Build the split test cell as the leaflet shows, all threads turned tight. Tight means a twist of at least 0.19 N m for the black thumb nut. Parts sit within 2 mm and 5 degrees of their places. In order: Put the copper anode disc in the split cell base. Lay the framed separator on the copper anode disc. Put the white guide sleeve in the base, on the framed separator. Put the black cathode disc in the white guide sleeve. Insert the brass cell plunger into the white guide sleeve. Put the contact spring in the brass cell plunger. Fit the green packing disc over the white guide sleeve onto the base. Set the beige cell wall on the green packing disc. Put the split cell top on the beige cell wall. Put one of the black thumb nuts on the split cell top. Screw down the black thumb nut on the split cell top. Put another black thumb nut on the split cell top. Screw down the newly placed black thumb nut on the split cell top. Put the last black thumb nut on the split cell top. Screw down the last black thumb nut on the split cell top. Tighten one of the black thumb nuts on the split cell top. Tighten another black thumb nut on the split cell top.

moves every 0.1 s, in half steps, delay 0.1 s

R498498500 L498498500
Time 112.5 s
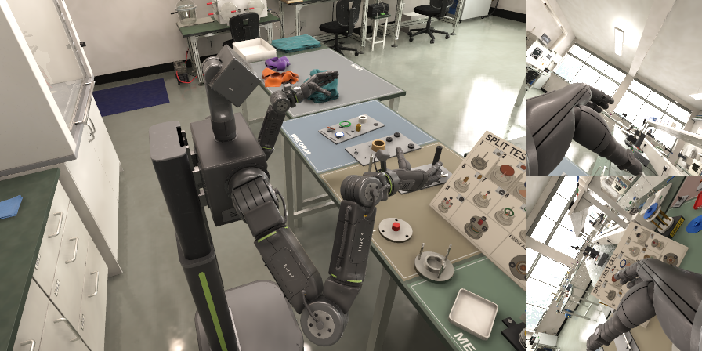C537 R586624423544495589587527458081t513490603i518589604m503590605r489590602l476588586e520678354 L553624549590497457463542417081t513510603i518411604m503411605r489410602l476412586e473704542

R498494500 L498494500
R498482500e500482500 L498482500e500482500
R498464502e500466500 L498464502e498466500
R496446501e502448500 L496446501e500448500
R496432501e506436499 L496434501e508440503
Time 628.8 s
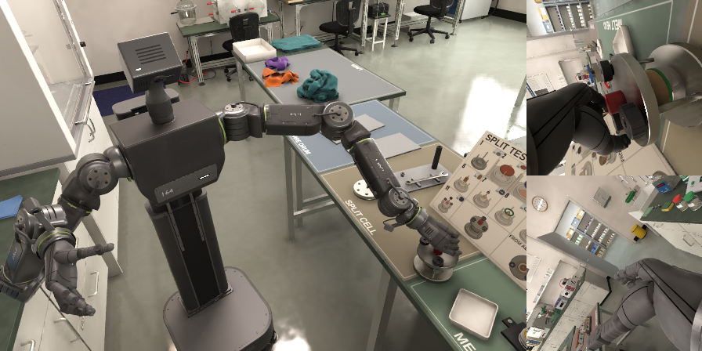C537 R423610337598495482484527405081t513490603i518589604m503590605r489590602l476588586e338663380 L616690410581557517480500598021t513482604i512434605m505463558r492466551l482468547e546627483

Li500504500m500500503l501500501
Lm500500502r500500502l501500501
Lr500500502l500500501
Ll500500501
Lr500500502l500500501
Li500502499
Li500503499
hold
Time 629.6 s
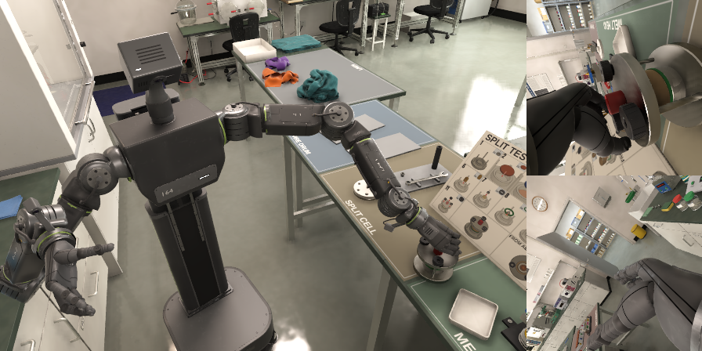C537 R423610337598495482484527405081t513490603i518589604m503590605r489590602l476588586e338663380 L616690410581557517480500598021t513483604i512437605m505463562r492466555l482467550e546627483

L498496502
L498494500
L498486500i501503500
L498478498
L498466498
L498458500
L498458500i499500500
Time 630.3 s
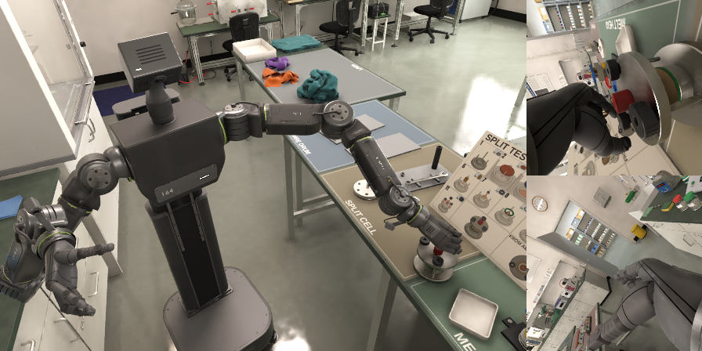C537 R423610337598495482484527405081t513490603i518589604m503590605r489590602l476588586e338663380 L616687409581557517480500598020t513483604i513439605m505463562r492466555l482467550e546625484

L498464502i499499500
L498478500
Li500499500
hold
hold
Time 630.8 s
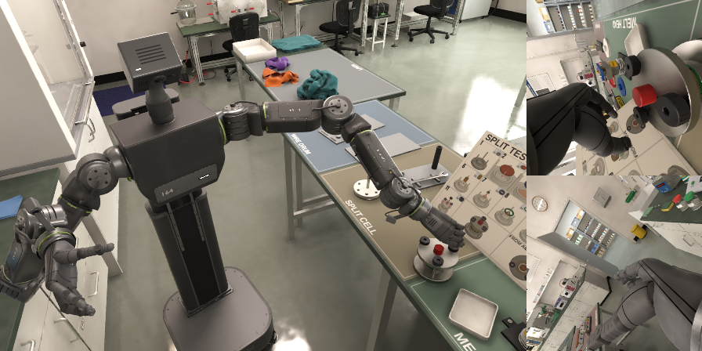C537 R423610337598495482484527405081t513490603i518589604m503590605r489590602l476588586e338663380 L616681409581557517480500598020t513483604i513438605m505463562r492466555l482467550e546623485

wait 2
R498496502 L498494502
R498486502e500486498 L498484502e500484498
R498470502e500470500 L500468502e500468498
R498452502e500452498 L500450502e500450498
R498436502e501438492 L498436502e500442500
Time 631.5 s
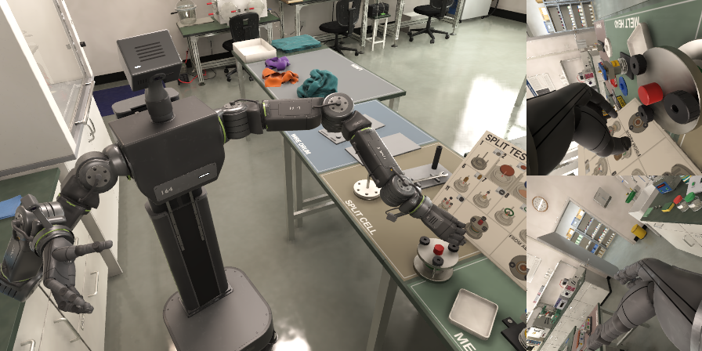C537 R423605337598495482484527405081t513490603i518589604m503590605r489590602l476588586e338659380 L616676409581557517480500598020t513483604i513438605m505463562r492466555l482467550e546618485

R498434502e501436492 L498434502e500440500
R498436502e501438494 L498436502e500442500
R498444502e500444498 L500442502e500444498
R498448502e502448500 L500446502e500448498
R498446502e502448500 L498446502e500448498
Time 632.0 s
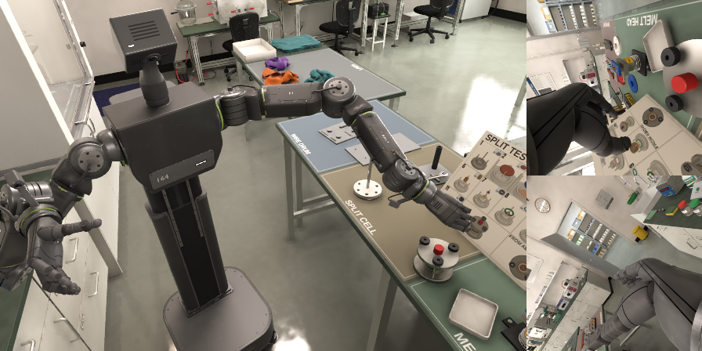C537 R423593337598495482484527405081t513490603i518589604m503590605r489590602l476588586e338647379 L616664409581557517480500598020t513483604i513438605m505463562r492466555l482467550e546606486

R497444504e502446500 L498444502e500446498
R497446504e500446502 L498446502e501446496
R497458504e501456508 L498456502e499450494
R498474502e501472508 L498472502e499466494
hold
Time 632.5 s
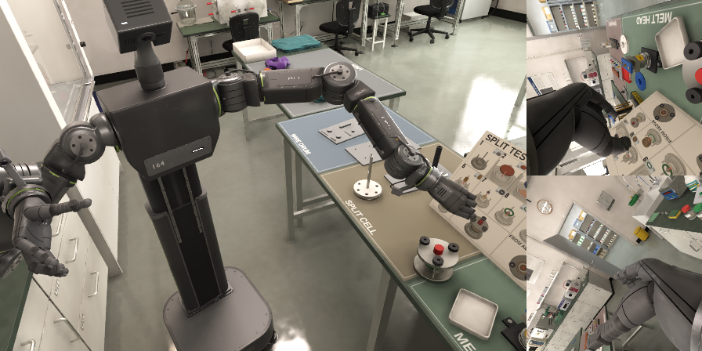C537 R423583337598495482484527405081t513490603i518589604m503590605r489590602l476588586e338637380 L616654409581557517480500598020t513483604i513438605m505463562r492466555l482467550e546596485

hold
hold
hold
hold
L496498499 B501500501
L496498497500502500500 B501499502
